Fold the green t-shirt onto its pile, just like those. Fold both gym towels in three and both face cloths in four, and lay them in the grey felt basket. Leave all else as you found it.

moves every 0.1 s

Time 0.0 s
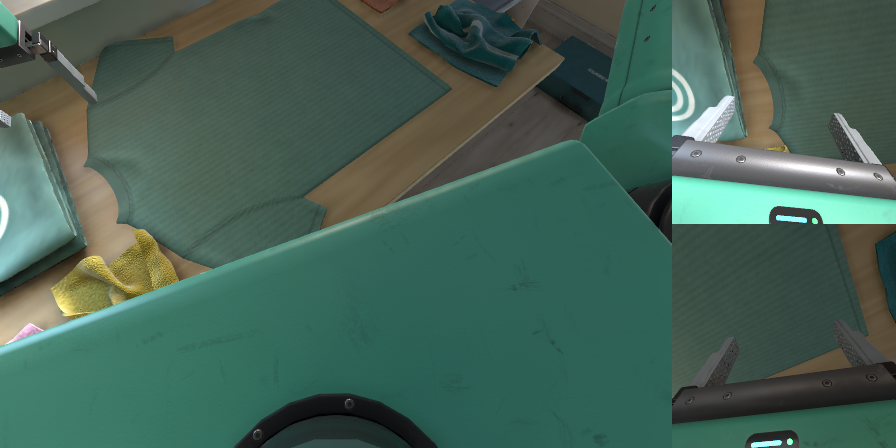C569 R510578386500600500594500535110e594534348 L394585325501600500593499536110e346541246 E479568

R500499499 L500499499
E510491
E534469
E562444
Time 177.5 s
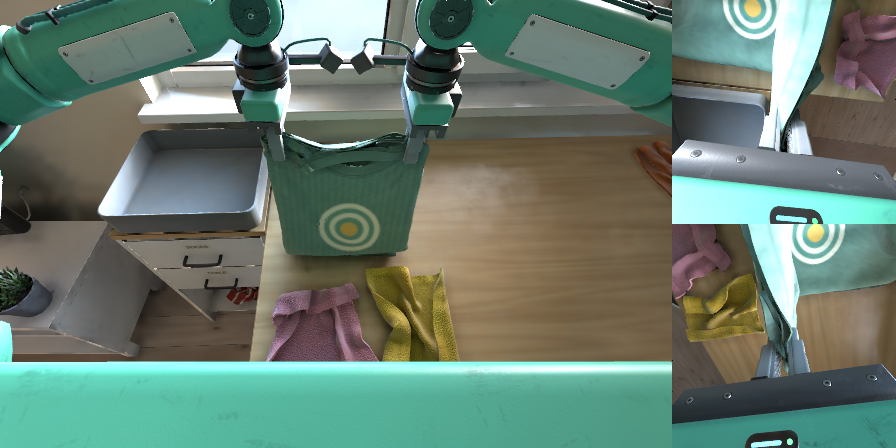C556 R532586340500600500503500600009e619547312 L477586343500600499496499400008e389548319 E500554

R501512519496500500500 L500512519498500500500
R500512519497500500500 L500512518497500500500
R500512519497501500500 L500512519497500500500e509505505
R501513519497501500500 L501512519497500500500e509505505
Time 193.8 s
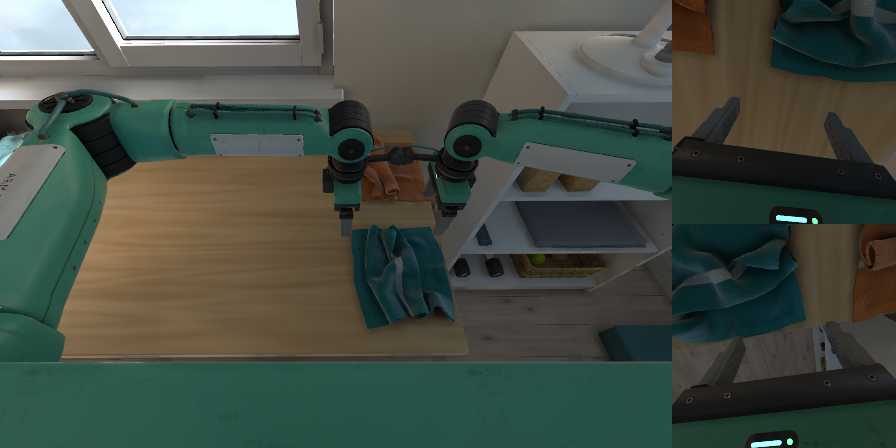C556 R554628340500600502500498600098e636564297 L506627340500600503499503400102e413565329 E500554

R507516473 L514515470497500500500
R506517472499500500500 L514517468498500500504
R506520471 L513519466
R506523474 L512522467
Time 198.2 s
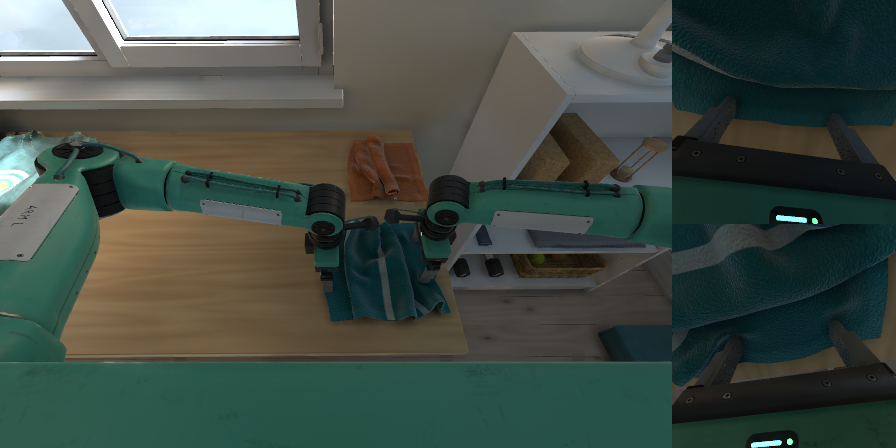C556 R551655328501600500500500600101e635577297 L494655324500600500500500400107e403581324 E500554

R488502504 L471503505
R488502504 L470503505
R489502504 L470503505
R489502504 L470502505
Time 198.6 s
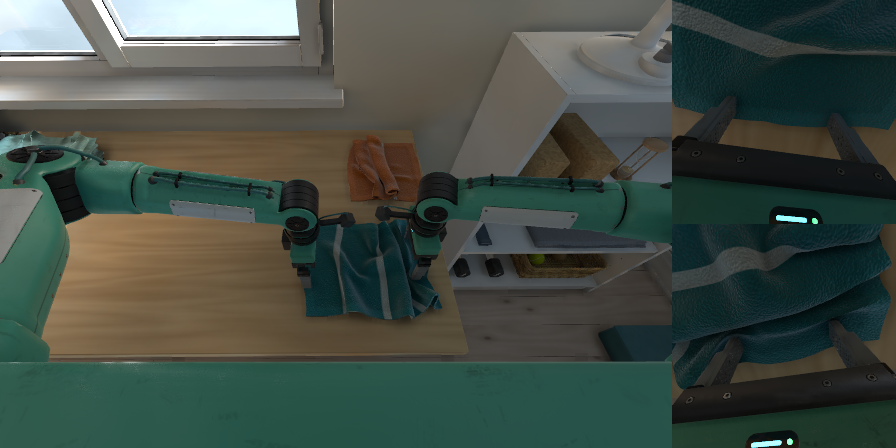C556 R547655330501600500500500600101e631578300 L484655326501600500500500400107e392579319 E500554

R489502504 L470503505
R489502504 L471503505
R488502504 L471503505
R489502504 L471503505
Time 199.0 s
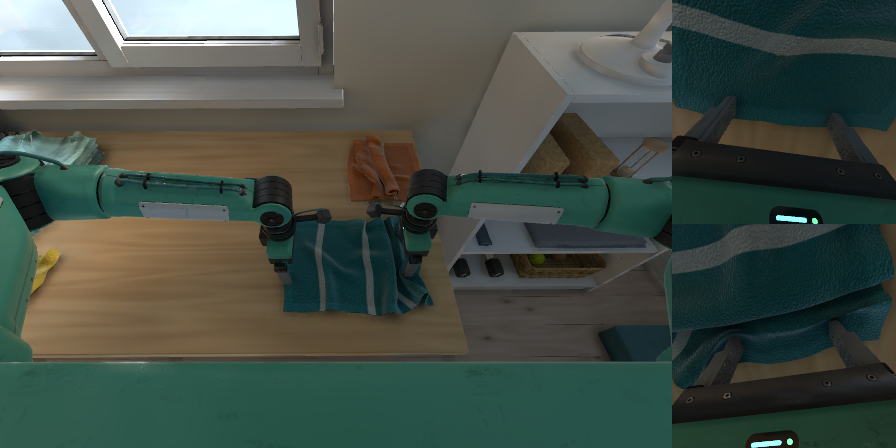C556 R543655332501600500500500600101e627579303 L472655328501600500499500400107e382577313 E500554

R489502504 L470503505
R489502504 L470503505
R489502504 L472502505
R489502504 L473502504
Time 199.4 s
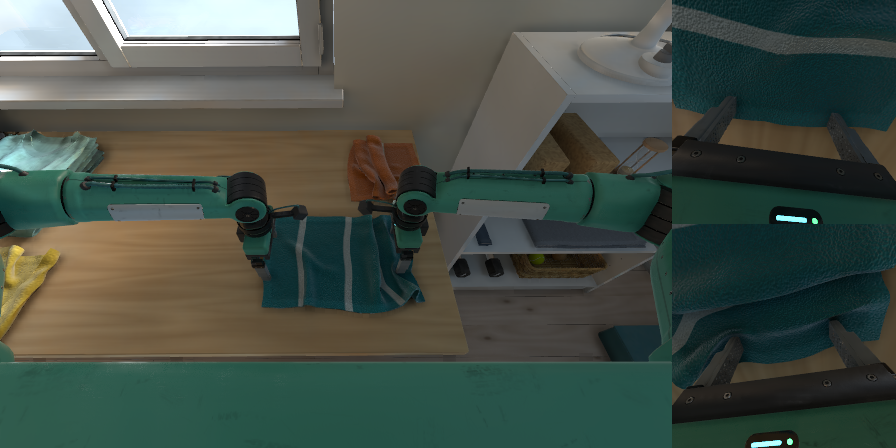C556 R538655334501600500500500600101e624580306 L459655331501600500500500400107e372575307 E500554

R491502503 L476503504
R492502503 L479503504
R493502502 L483502503
R495502502 L486502502
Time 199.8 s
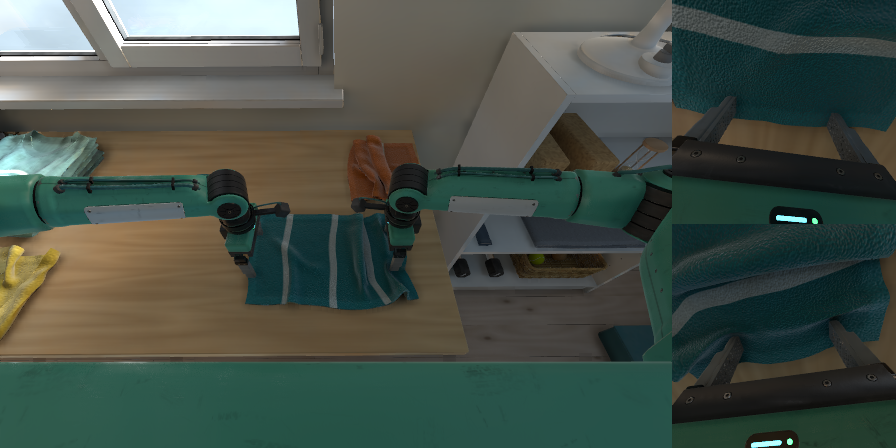C556 R535655335501600500500500600101e621581308 L451655333501600500500500400107e367574302 E500554

R496502501 L490503501
L494503501
hold
R499502500 L497503500
